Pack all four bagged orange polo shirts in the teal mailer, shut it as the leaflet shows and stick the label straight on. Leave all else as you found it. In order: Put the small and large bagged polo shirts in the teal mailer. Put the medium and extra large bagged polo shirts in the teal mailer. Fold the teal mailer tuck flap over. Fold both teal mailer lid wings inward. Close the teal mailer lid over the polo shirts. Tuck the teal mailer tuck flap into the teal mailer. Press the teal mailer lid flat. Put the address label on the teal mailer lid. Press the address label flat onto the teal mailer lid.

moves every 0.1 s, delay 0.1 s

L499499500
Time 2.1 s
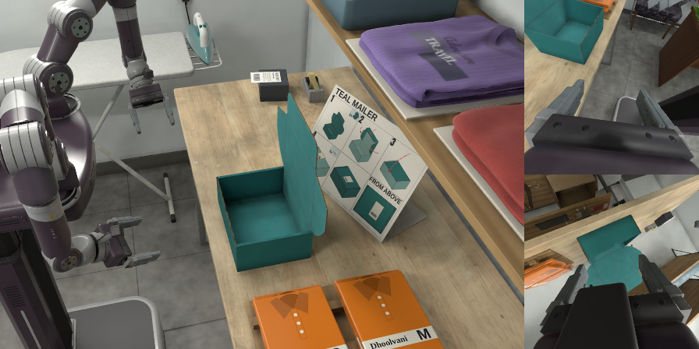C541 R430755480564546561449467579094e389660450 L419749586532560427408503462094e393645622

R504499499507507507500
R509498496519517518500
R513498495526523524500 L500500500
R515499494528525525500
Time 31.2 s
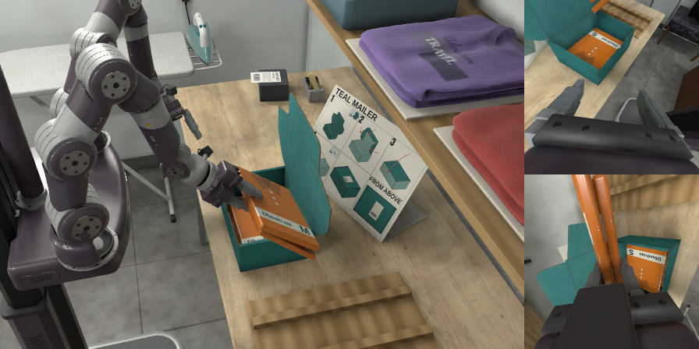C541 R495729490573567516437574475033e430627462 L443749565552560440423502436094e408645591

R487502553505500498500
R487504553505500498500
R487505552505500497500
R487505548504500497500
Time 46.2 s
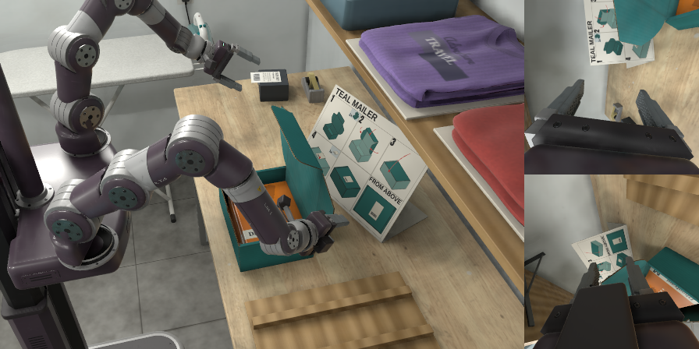C541 R545737472561552560448583480050e470649440 L491714605585553502447585495094e409634567

L498488475491511501500e497499497
L496492482493508501500e498499499
L496496489496505501500e499500500
L498498495e500500500
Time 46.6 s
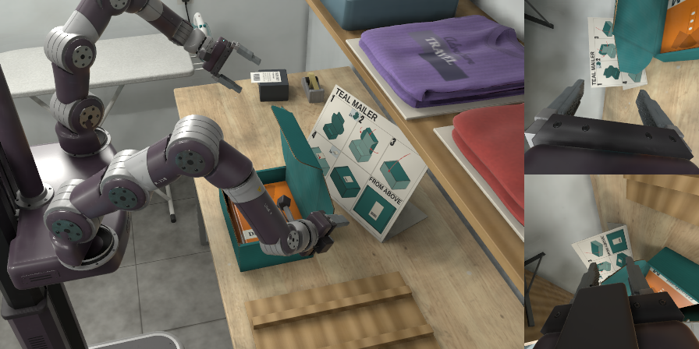C541 R545737472561552560448583480050e470650440 L491709594583552482446584491094e407633566

L499498498e500500501
R499499500 Le500500501
hold
R499499500500500500540
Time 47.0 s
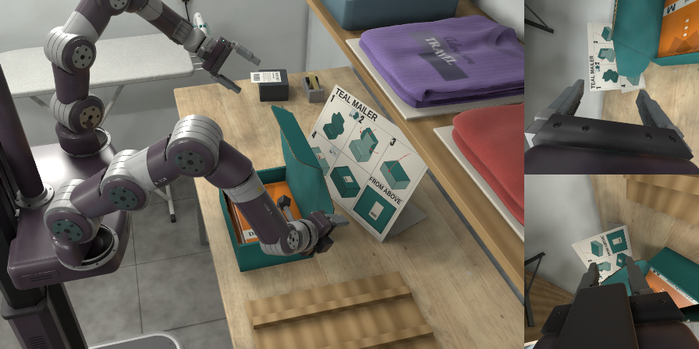C541 R545737472561552560448583480050e470650440 L491708593583552479445583491094e407633565

R499499500500500500540 L507511502
R499499500500500500523 L520530505
L528542508499500500500
L531545509
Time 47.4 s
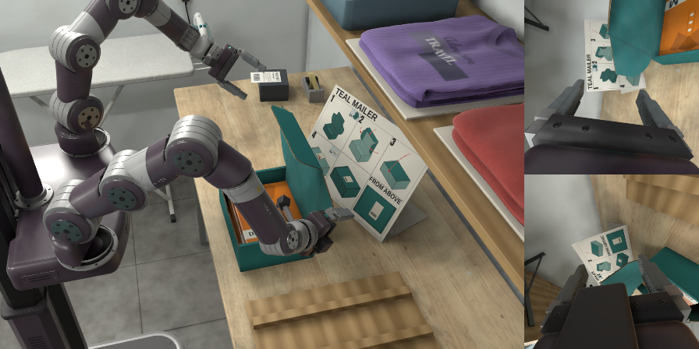C541 R545737472560553560448583480094e470650440 L498719595582552478445583491094e415641572

R499499500 L530544509
L528543507
L520531505
L508513502
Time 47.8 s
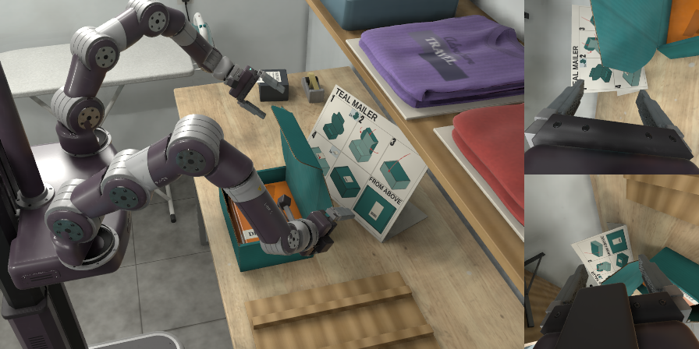C541 R545737472560553560448583480094e470649440 L510736598582552478445583490094e425653578

hold
hold
hold
hold
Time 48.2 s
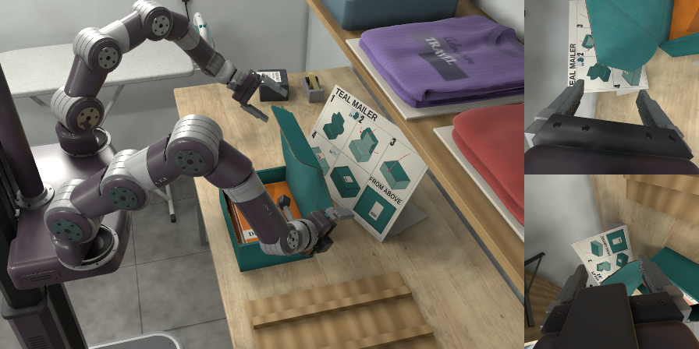C541 R545737472560552560448583480094e470649440 L511738598583552479445583491094e427656579

R514500510 L517500496
R527501520 L532499493
R528502522 L534500491
R521500521 L528499489501500500500
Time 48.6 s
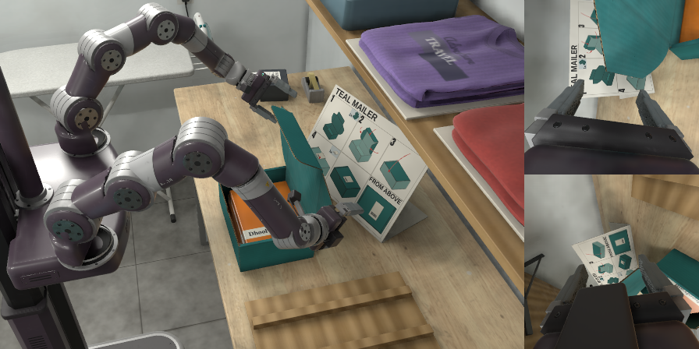C541 R552738478560553560448583480094e473653443 L520738596582552478445583491094e432659578

R513498519 L520498488
R504498516 L511497487
R488498509500500501500 L493499486499500501500
R473499502500500503500 L477500485499500503500
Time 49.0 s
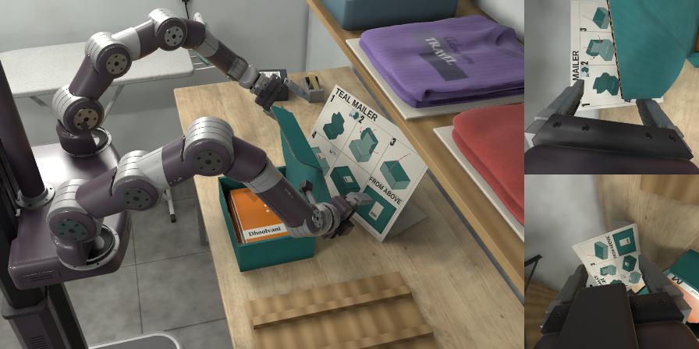C541 R556738485560553560447582479094e474655448 L527738591582553479444582491094e436660575

R466500503500500504500 L472500480499500505500
R465500508500501505500 L474501475498500505500
R467501515500501506500 L478501470497500505500
R471502519499500506500 L484502469497500505500
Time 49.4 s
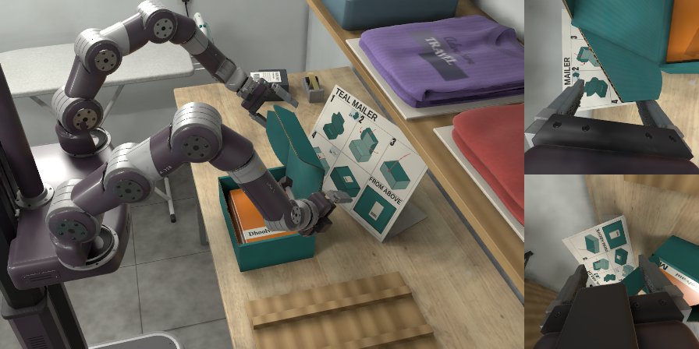C541 R543738487557557559443579478094e470649449 L516738583579558478439579491094e432654571

R478502524499500506500 L493503469498500505500
R486502526500500506500 L501503470498500506500
R494502525500500505500 L507502474498500505500
R498501520 L508501480
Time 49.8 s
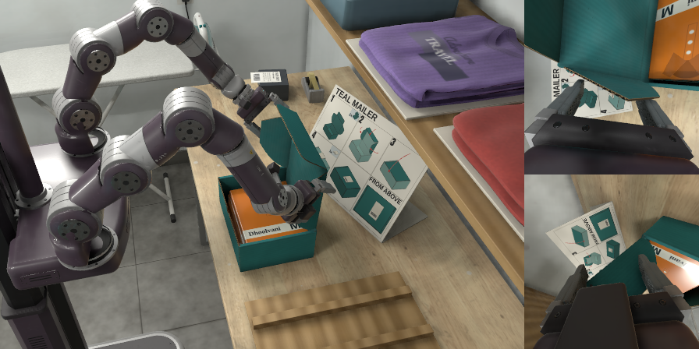C541 R535739498552564558436573477094e466645457 L515740569573564477432573489094e432649563

R487500508 L493500486
R472500497501500499500e496497501 L474501488499500499500e486497494
R465502492501500498500 L466502490499500497500
R465505491501500498500 L465506490500500497500
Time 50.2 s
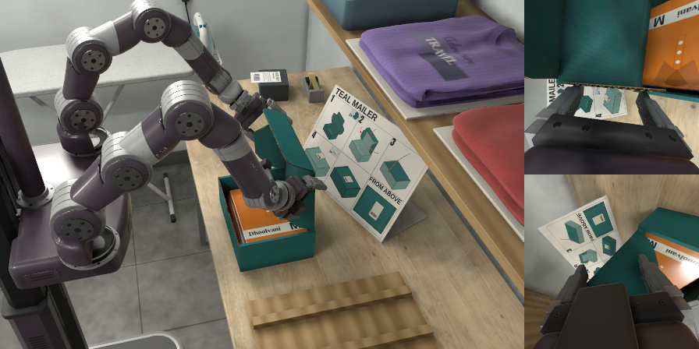C541 R528740499552563558436573477094e464643458 L510740565573564477433573488094e430648560

R469510492501500497500 L469510490501500497500
R472513492501500496500 L471513491501501497500
R473517491498498495500 L472517493505503497500
R473518489494497493500 L472519495509504497500
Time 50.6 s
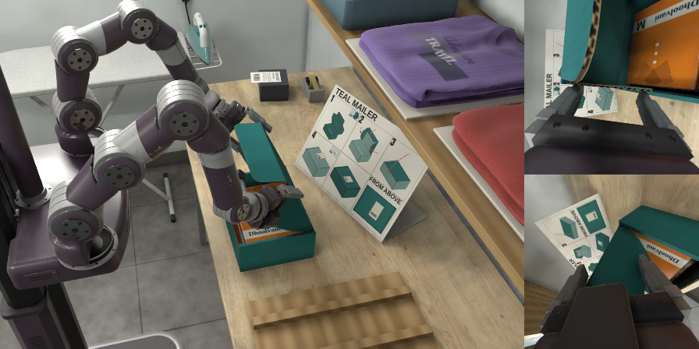C541 R514744496555560558440577477094e463643457 L496745562577560478437577490094e423648559

R475520488491496491500 L472522496512505497500
R478523488490495490500 L474524498514506497500
R480525488490495489500 L477526499515505496500
R484522488491496489500 L481525500514504495500
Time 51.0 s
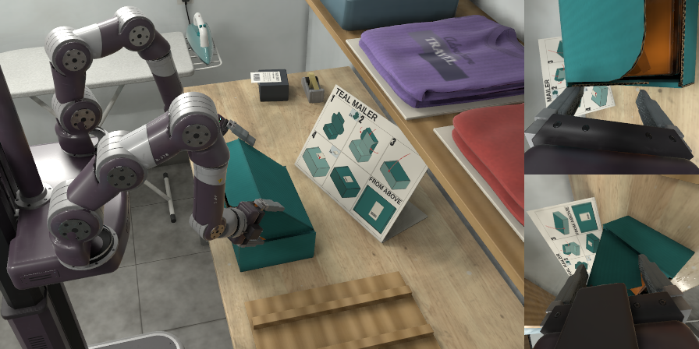C541 R504754491560559554454581463094e468650458 L485754561579559483441580509094e420653560

R492505485494498493500 L488516500508502496500
R497483483496501499500e487481486 L495506500503500499500
R490467490495504504500
R481459501492507507500
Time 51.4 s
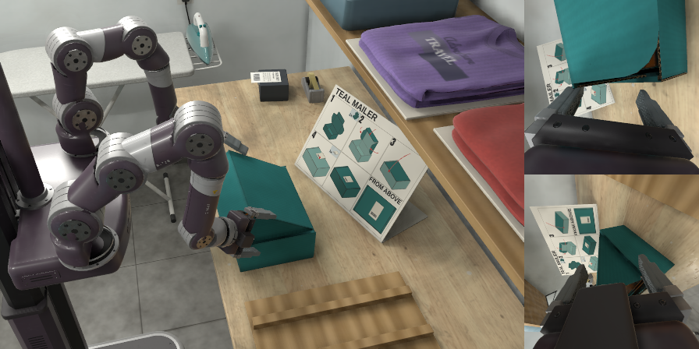C541 R501753484563559550460580455094e470652455 L481760561581557487446582519094e420660561

R477460510492510509500
R476466516494514509500 L498499500
R476476525499518506500
R476485533504521504500
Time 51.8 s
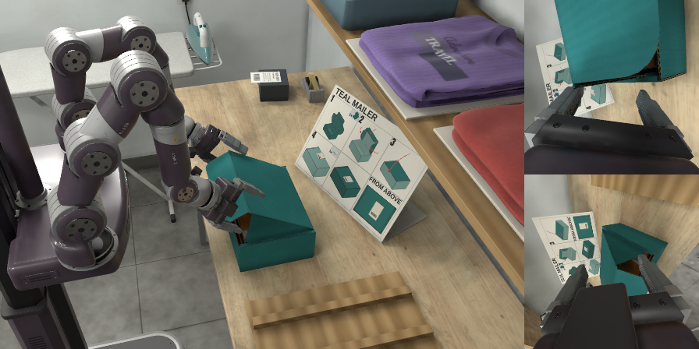C541 R492737489563570532444570456094e444630462 L481760561581557487445581519094e420660560

R478494540507521501500
R481500541508518498500
R488502525505511498500
R495500507
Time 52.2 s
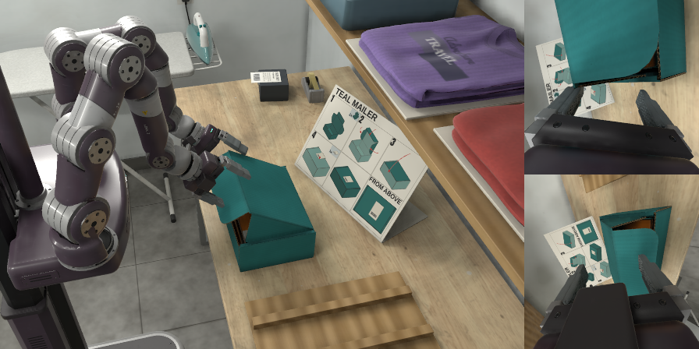C541 R482736506570568520434573481094e431629477 L481760561581557487445581519094e420659560

hold
hold
hold
Re493505492
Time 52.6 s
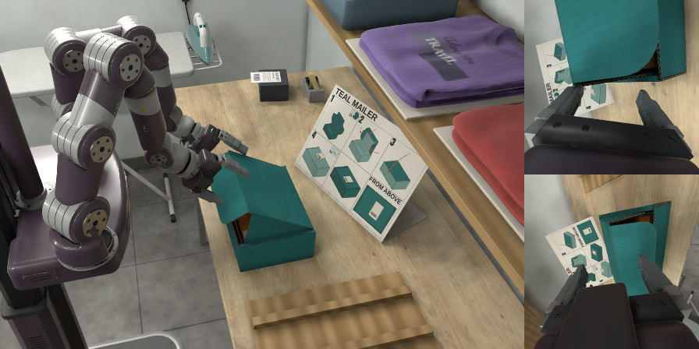C541 R482736506570568519434573482094e430630480 L481760561581557487445581519094e420659560

hold
R498499498
hold
hold
hold
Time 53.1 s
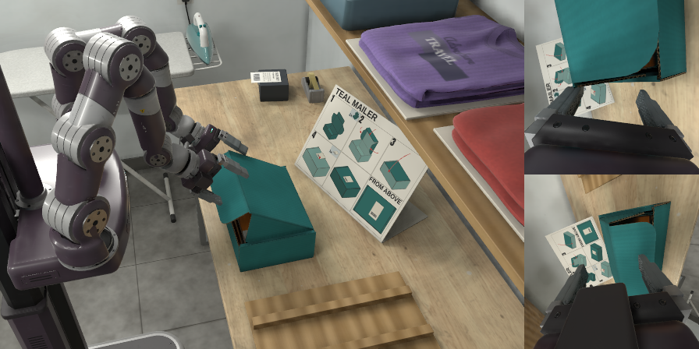C541 R482736506570568519434573482094e429630479 L481760561581557487445581519094e420659560

R503511500500501500461
R506523501
R507527501
R507525501
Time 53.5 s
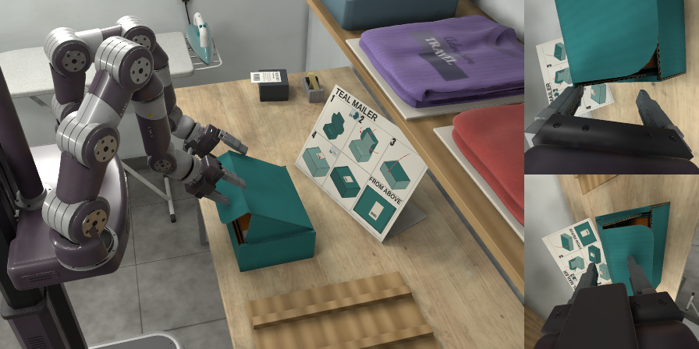C541 R484742507571568518434573483055e433634484 L481760561581557487445581519094e420659560

R511522502
R515518503 L499499499
R510519502
R503522500
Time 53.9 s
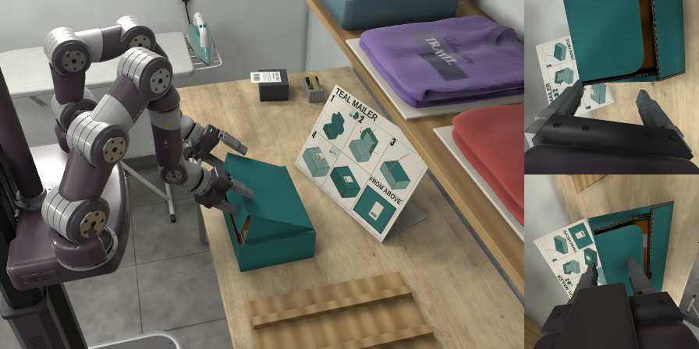C541 R489752508570568519434573483055e441643490 L481760561581558487445581519094e420659560

R496524498
R491523497
R483515495
R475517493499499502500 L499499501
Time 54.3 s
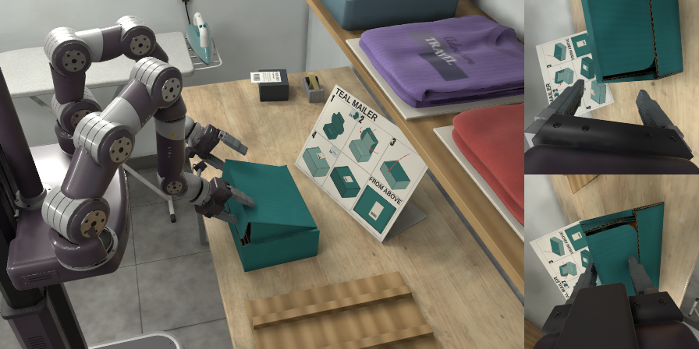C541 R487759508573566519436575484061e445652495 L481760561581558487445581519094e420659560

R478530494 L497495507
R500500501500500500500 L500500501
R501500501500500502500 L502503497
R502500501500500503510
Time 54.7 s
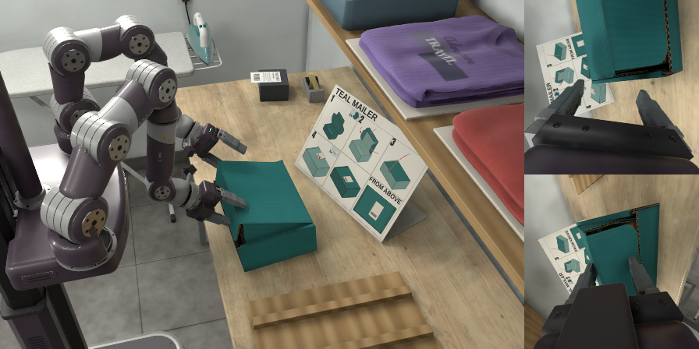C541 R483759507577561520441579485060e442655500 L480760561581558487445581519094e420659561

R501503502500500502504
hold
R498498499
hold
